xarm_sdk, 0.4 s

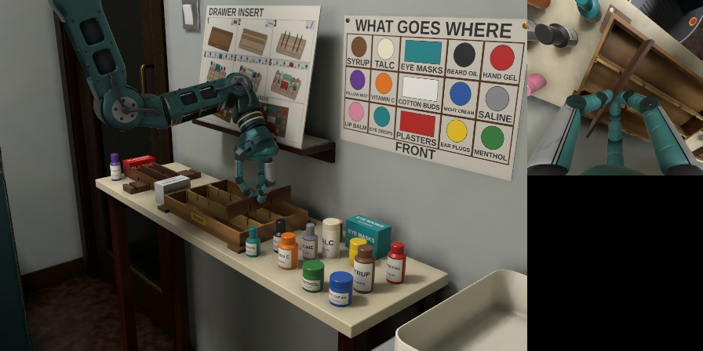R 448 -55 907, 0 0 -100, -24 97 0, 0, tips 0 -12 153, 6 3 151, -6 3 151. Base. Camera -54 -1131 1335, 41 86 -31, 90 -44 -1
arm.set_servo_cartesian([447.8, -55.4, 906.9, -179.9, 0.0, -166.2])
arm.set_gripper_position(2)
arm.move_thumb(0.0, -12.2, 153.0)
arm.move_index(5.8, 3.4, 151.4)
arm.move_middle(-5.7, 3.3, 151.5)
base.move(0.0, 0.0, 0.0)

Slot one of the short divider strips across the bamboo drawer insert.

arm.set_servo_cartesian([447.6, -55.9, 895.0, -178.1, 0.8, -166.2])
arm.set_gripper_position(108)
arm.move_thumb(0.0, 11.6, 138.8)
arm.move_index(-17.8, -10.2, 132.6)
arm.move_middle(18.0, -10.4, 132.6)
base.move(-0.1, 0.0, 0.0)
